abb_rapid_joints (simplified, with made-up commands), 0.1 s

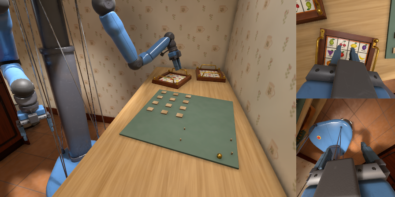R joints -4 -47 136 0 -90 4, 159 -211 755, 0 0 -100, 0 -100 0, 94. L joints 88 23 99 24 -111 -61, 179 707 902, 38 12 -92, 28 -96 -1, 30. Torso joints 630. Base. Camera 945 -206 1233, -69 57 -44, 63 77 0
T_ROB_R: MoveAbsJ [-3.8,-46.6,136.2,-0.1,-89.6,3.8], v10, fine, tool0;
T_ROB_R: g_MoveTo 94.0;
T_ROB_L: MoveAbsJ [88.3,22.7,98.6,24.0,-111.4,-61.0], v10, fine, tool0;
T_ROB_L: g_MoveTo 29.5;
Set_torso [629.6];
Set_base [0.0,0.0,0.0];

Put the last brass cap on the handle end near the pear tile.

T_ROB_R: MoveAbsJ [-3.7,-46.6,136.2,0.0,-89.6,3.7], v10, fine, tool0;
T_ROB_L: MoveAbsJ [81.2,19.6,103.4,23.5,-110.8,-54.4], v400, fine, tool0;
Set_base [-0.1,-0.2,0.0];
